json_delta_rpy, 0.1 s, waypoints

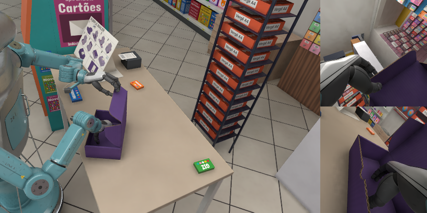R 512 -6 17, 1 0 -100, 75 66 1, 58, tips 13 8 124, 21 79 125, 4 81 125. L 557 44 261, 74 -28 -60, -61 8 -79, 24, tips 15 -28 124, 21 -67 125, 4 -66 125. Base. Camera 567 -792 897, 19 74 -64, 98 -13 13

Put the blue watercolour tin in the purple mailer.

{"right": {"position": {"x": -2.1, "y": -1.1, "z": -16.7}, "rotation": {"roll": -0.2, "pitch": 0.5, "yaw": 0.1}, "grip": 0.56, "thumb": {"thumb_x": 3.0, "thumb_y": 5.2, "thumb_z": 0.8}, "index": {"index_x": 0.6, "index_y": 1.7, "index_z": 0.4}, "middle": {"middle_x": -0.1, "middle_y": 0.6, "middle_z": -0.2}}, "left": {"position": {"x": -6.6, "y": 0.6, "z": 14.6}, "rotation": {"roll": 1.7, "pitch": 13.7, "yaw": -0.6}, "thumb": {"thumb_x": -0.4, "thumb_y": 0.2, "thumb_z": 0.0}, "index": {"index_x": -0.1, "index_y": -0.4, "index_z": -0.1}, "middle": {"middle_x": -0.1, "middle_y": 0.4, "middle_z": 0.3}}, "base": {"forward": 0.1, "left": 0.6, "turn_left": 0.0}}
